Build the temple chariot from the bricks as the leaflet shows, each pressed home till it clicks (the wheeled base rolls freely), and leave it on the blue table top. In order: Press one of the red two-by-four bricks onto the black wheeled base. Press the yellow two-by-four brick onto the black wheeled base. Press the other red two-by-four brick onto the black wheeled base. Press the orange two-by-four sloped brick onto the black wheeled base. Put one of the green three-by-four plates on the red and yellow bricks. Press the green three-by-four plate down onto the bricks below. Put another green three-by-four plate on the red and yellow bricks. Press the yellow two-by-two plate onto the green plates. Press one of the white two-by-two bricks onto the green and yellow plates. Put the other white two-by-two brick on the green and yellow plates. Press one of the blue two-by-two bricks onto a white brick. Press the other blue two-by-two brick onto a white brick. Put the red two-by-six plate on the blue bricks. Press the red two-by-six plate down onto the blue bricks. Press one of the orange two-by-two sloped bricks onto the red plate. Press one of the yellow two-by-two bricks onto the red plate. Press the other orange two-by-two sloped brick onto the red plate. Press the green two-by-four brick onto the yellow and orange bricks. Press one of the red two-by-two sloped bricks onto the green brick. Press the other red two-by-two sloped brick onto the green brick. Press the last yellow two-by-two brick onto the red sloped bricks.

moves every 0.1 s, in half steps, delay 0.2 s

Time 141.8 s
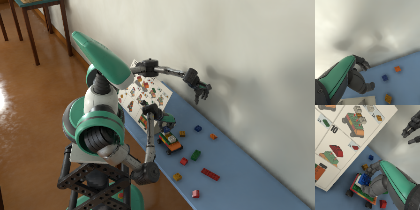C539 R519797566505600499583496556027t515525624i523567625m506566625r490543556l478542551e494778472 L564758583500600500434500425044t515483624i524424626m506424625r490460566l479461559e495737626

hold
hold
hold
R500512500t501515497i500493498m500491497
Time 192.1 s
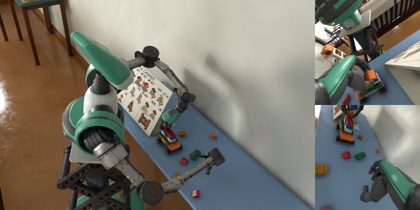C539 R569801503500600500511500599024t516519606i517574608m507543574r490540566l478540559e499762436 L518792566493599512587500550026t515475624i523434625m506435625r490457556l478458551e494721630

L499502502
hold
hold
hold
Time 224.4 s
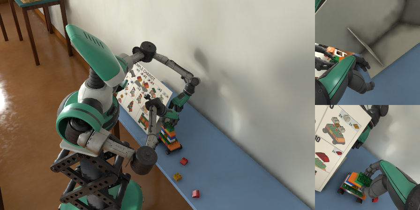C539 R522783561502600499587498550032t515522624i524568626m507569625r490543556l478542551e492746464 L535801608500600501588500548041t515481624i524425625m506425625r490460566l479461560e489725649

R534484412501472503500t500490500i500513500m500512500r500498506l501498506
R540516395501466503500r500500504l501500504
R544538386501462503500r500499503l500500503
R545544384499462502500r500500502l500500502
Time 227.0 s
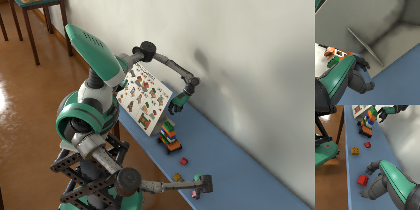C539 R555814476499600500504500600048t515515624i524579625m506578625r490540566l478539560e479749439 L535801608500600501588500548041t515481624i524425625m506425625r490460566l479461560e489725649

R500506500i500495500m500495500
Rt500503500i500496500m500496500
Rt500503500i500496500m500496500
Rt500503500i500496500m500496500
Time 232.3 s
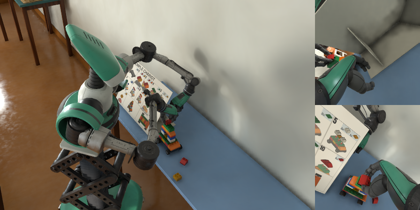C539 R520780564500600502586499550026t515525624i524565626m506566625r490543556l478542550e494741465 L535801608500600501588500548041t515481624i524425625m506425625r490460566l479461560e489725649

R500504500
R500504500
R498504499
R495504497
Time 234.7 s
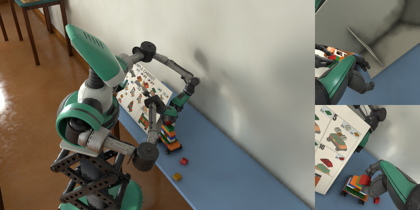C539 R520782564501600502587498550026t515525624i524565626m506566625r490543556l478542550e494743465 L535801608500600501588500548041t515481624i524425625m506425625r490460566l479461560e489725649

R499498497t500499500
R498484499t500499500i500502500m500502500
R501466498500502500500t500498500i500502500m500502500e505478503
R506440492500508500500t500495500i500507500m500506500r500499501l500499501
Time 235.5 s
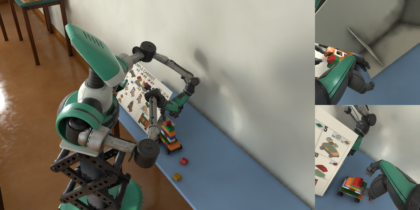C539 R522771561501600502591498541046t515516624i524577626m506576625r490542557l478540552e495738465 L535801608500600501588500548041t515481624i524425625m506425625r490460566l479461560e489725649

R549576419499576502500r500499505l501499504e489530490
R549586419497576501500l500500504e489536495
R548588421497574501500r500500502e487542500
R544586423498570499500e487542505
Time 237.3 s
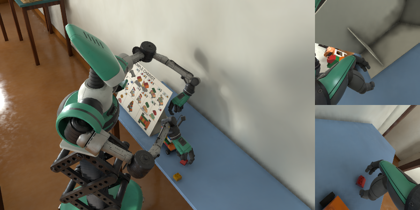C539 R543812527500600500577500436052t515513624i524581625m506581625r490540566l478539559e488756466 L535801608500600501588500548041t515481624i524425625m506425625r490460566l479461560e489725649

R498518499t500504500i500495500m500496500
Ri500495500m500496500
Rt500504500i500495500m500496500
R500502500498500499500t500504500i500495500m500496500
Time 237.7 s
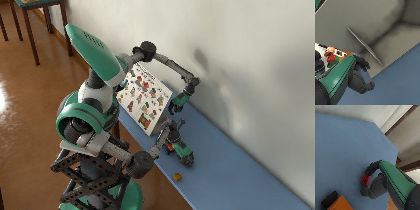C539 R543817527500600500577500436042t515518624i524575625m506575625r490540566l478539559e487757467 L535801608500600501588500548041t515481624i524425625m506425625r490460566l479461560e489725649

Rt500504500i500495500m500496500
Rt501505500i500495500m501496500
Rt501505500i500495500m501496500
Rt501506500i500495500m500496500
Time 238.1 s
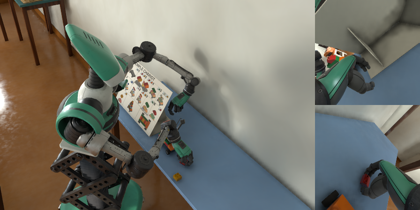C539 R543817528500600500577500437036t514519624i524569625m506570625r490540566l478539559e487757467 L535801608500600501588500548041t515481624i524425625m506425625r490460566l479461560e489725649

Rt501506500i500495500m500496500
Rt500507500i500495500m500496501
Rt500502499i500500499m500496500
Rt501506499i499498499m500500499
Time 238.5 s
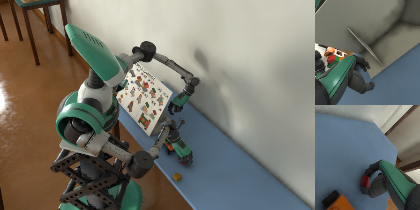C539 R543817528500600500577500437029t515520625i524564626m506566625r490540566l478539559e487757467 L535801608500600501588500548041t515481624i524425625m506425625r490460566l479461560e489725649

Rt501511498i499496499m500498499r500500499l501500499
Rt501516497i499493499m500497498r500500497l501500497
Rt501516497m499495498
R500490500500498500500i499493498r500500497
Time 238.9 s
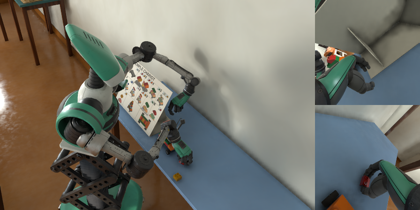C539 R543817528500600500577500437029t515520625i524563625m507565625r490540566l479539559e487757467 L535801608500600501588500548041t515481624i524425625m506425625r490460566l479461560e489725649

R499470502500496500500r500500497l500500498
R494442513500484500500l501500498e513472486
R482418529500466500500r500500497l501501498e516460481
R472402547500446500500r500501497l500501498e515452476
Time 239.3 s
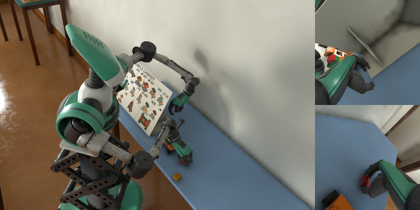C539 R543814528500600500579500438027t514522625i524563626m506565625r490540561l479540556e488755465 L535801608500600501588500548041t515481624i524425625m506425625r490460566l479461560e489725649

R463394560500430500500e515448476
R460392567499422502500r500501498l500500498e516446479
R458390571499418502500e514448484
R458392571501416503500r500501498l500501498e511450490
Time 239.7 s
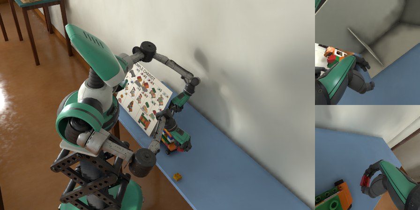C539 R537794538501600500596499474027t514522625i524563626m506565625r490541558l479541553e492745461 L535801608500600501588500548041t515481624i524425625m506425625r490460566l479461560e489725649

R459400569502416501500e510454493
R463434562502426501500e507470499
R470484550502440501500r499501499
R480524535501460503500
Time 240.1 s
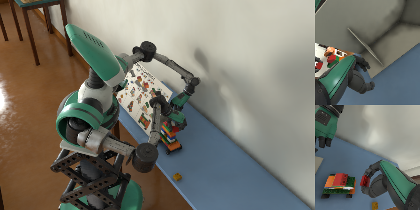C539 R529776550501600499597500524027t514522625i524563626m506565625r490542557l478541551e493737460 L535801608500600501588500548041t515481624i524425625m506425625r490460566l479461560e489725649

R491544515502480501500
R497536505
R500520500
hold
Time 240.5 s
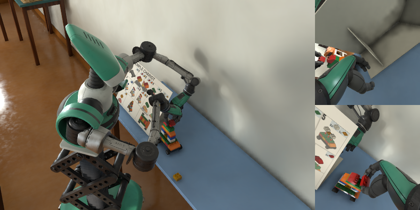C539 R525778558501600500585500553027t514522625i524563626m506565625r490542556l478542551e493739460 L535801608500600501588500548041t515481624i524425625m506425625r490460566l479461560e489725649

hold
hold
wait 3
R497500501500504500500
R497502503502508501500
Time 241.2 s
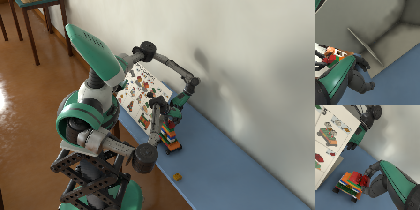C539 R525779558501600500585499552027t514522625i524563626m506565625r490542556l478542551e493739460 L535801608500600501588500548041t515481624i524425625m506425625r490460566l479461560e489725649

R496504505503510499500
R496504505503510499500
R496502505503508499500
R498502504
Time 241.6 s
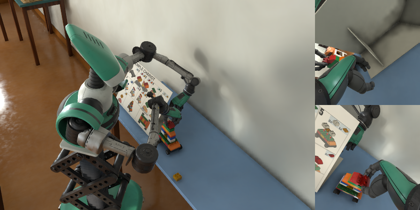C539 R524780558501600501588499548027t514522625i524563626m506565625r490542556l478542551e493740460 L535801608500600501588500548041t515481624i524425625m506425625r490460566l479461560e489725649

R499504502500502500500
R500504500
R500504500
R500504500
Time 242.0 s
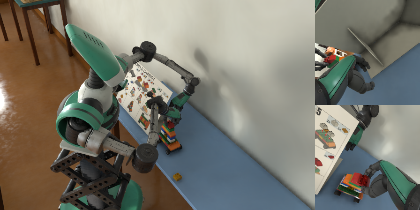C539 R524781559501600502589498545027t514522625i524563626m506565625r490542556l478542551e493741461 L535801608500600501588500548041t515481624i524425625m506425625r490460566l479461560e489725649

R496502498
R495502497
R496504498
R500506500t502513497i499492497m500495498r500501500
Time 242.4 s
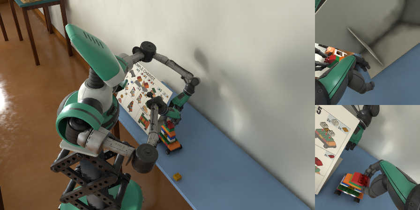C539 R524781559501600502589498545027t514522624i524563626m506565625r490542556l478542551e493741461 L535801608500600501588500548041t515481624i524425625m506425625r490460566l479461560e489725649

R502506501
R501508498
hold
hold
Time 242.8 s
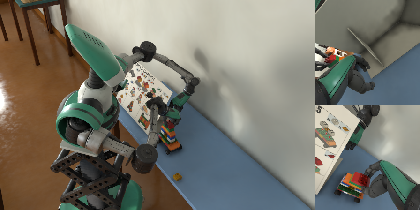C539 R524782559501600502589498545027t514522624i524563625m506565624r490543556l478542551e493742461 L535801608500600501588500548041t515481624i524425625m506425625r490460566l479461560e489725649

hold
R500512500t502521495i498489497m500492498
R500516500t503531491i497484495m500488496
R498520499t503532490m500488495
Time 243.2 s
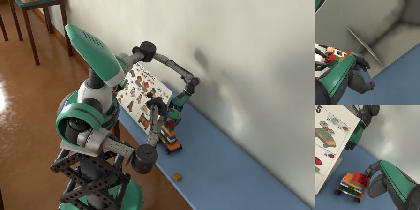C539 R524782559501600502589498545027t514522624i524563625m506565624r490543556l478542551e493742461 L535801608500600501588500548041t515481624i524425625m506425625r490460566l479461560e489725649

R498520499i498484494m499488495
hold
R501518498
R501510498
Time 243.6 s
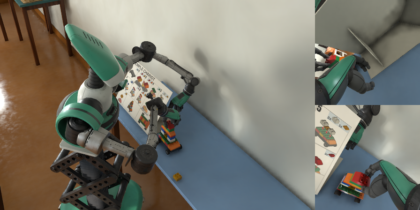C539 R524783559502600503589497545025t514523624i524563625m506564624r490543556l478542551e492742461 L535801608500600501588500548041t515481624i524425625m506425625r490460566l479461560e489725649

R501504498
R501502498e503494499
Re503494499
hold
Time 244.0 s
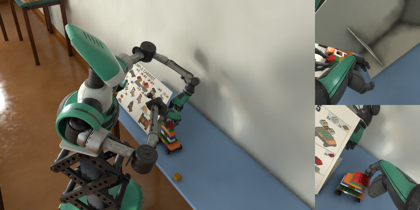C539 R524782559501600502589498545026t514523624i524562625m506564624r490543556l478542551e493742461 L535801608500600501588500548041t515481624i524425625m506425625r490460566l479461560e489725649

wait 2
Rt502517496i498492498m500494498
R500500500t500501500i500500501m500499500
Rt500499500i500501500m500501500
R500496500t500498500i500501500m500501500
R500482500i500502499m500502499
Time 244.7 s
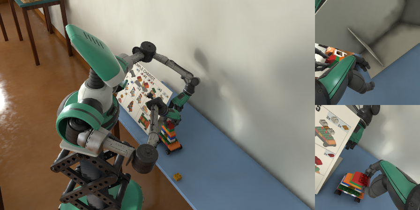C539 R524782559501600502589498545028t514521625i524564626m506565625r490543556l478542551e493741461 L535801608500600501588500548041t515481624i524425625m506425625r490460566l479461560e489725649

R500468496t500498500i500503500m500503500
R504462473500498500500t501493499i500511499m500509500r500498503l500500502
R509472442500496500500t501489500i500516500m500514501r500497504l500499503
R513504414499494502500t501491500i500514500m500513501r500498506l501497504
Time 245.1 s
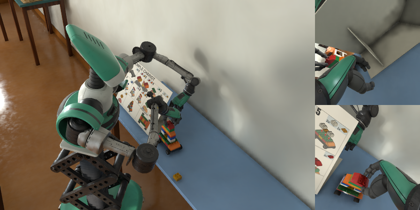C539 R524778558501600502589498545033t514519624i524567625m506568624r490543556l478542551e493739459 L535801608500600501588500548041t515481624i524425625m506425625r490460566l479461560e489725649

R514540398499492502500t500496500l501498505e452508408
R516562395497490501500i499503500m500503500l500500503e442512407
R516568395497490501500r500500502l500500503e436512413
R514570394497492501500r500500502e433512421
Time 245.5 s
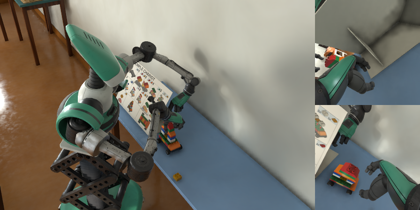C539 R527781541501600502587499549057t515510624i524582625m506582626r490540562l479539556e484740442 L535801608500600501588500548041t515481624i524425625m506425625r490460566l479461560e489725649

R514570394499492502500r500500502e432508427
R515566397500492500500r500500502l501500501e434502438
R516566399499492502500r500500502
R512560411498492499500
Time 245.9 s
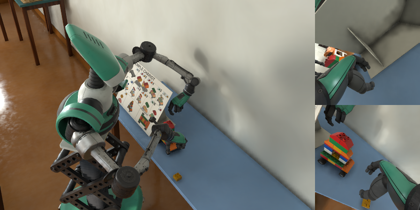C539 R530795520500600501584500555058t515510624i523583625m506583625r490540565l478539559e471742427 L535801608500600501588500548041t515481624i524425625m506425625r490460566l479461560e489725649

R508558425497494501500
R506546448
R505536469500498500500
R501520487
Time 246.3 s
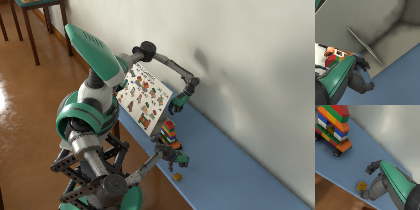C539 R532807503500600500581501559058t515510624i523583625m506583625r490540566l479539559e462742422 L535801608500600501588500548041t515481624i524425625m506425625r490460566l479461560e489724649

hold
hold
hold
hold
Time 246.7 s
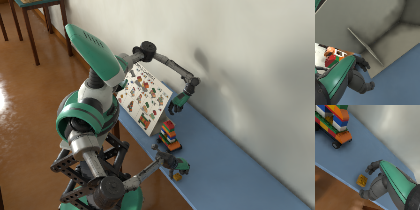C539 R532810500500600500581500559058t515510624i523583625m506583625r490540566l479539559e461743421 L535801608500600501588500548041t515481624i524425625m506425625r490460566l479461560e489724649

R503514503t500506500i500495500m500495500
R504526506
R502534505i500495500m500495500
R499526502t500504500i500495500m500495500
R498518499t500504500i500495500m500495500
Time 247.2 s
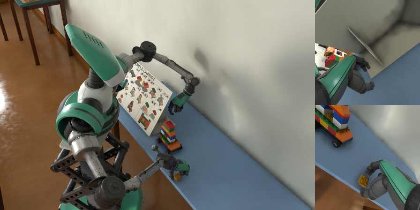C539 R533815501500600500581500559048t515515624i523578625m506578625r490540566l479539559e462745423 L535801608500600501588500548041t515481624i524425625m506425625r490460566l479461560e489724649

Rt500504500i500495500m500495500
Rt500504500i500495500m500495500
Rt500504500i500495500m500495500
Ri500495500m500495500
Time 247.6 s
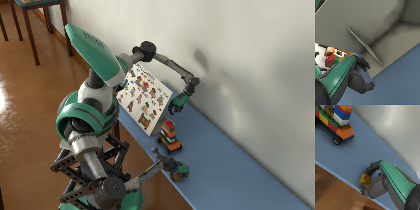C539 R533817501500600500581500559037t515520624i523572625m506572625r490540566l479539559e462746423 L535801608500600501588500548041t515481624i524425625m506425625r490460566l479461560e489724649

Rt500504500i500495500m500495500
Rt500504500i500495500m500495500
R500496500t500499500i500495500m500495500
R499476502t500506499i500497499m500497499
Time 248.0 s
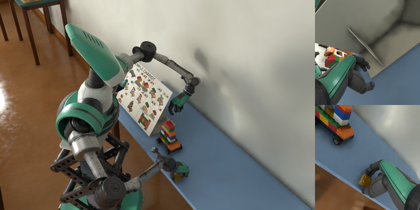C539 R533817501500600500581500559029t515522624i523567626m506566626r490540566l479539559e462746423 L535801608500600501588500548041t515481624i524425625m506425625r490460566l479461560e489724649

R500452504t501518496i499493498m500493497r500500497l500500498
R499424513t503530491i498489496m500489495e508468493
R497408525t503530490i498487496m499487494r500500497l501500497e517464497
R493400549500502500500t503530490i498485495m499485494r500500497e529470509
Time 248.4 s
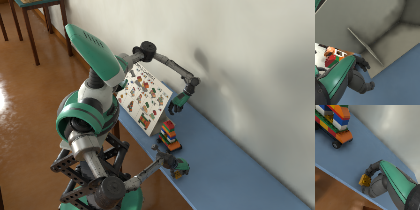C539 R533809502500600500581500559026t515524624i523565625m507565626r490540564l479539558e462743422 L535801608500600501588500548041t515481624i524425625m506425625r490460566l479461560e489724649

R488406574501504503500l501501498e544478525
R483414598r500500497l500500498e561484544
R480426614500504500500r500500497l500500498e573490560
R476432623500506500500e579492576
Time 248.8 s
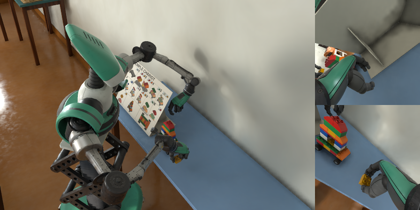C539 R530790515499600500582500558026t515524624i523565625m506565626r490540561l479540555e471738426 L535801608500600501588500548041t515481624i524425625m506425625r490460566l479461560e489724649

R478432624500506500500r500501497l500501498e580486590
R478434624500504500500e576480599
R477440622500504500500e568478606
R478454615500504500500r500501499l500501499e555480605
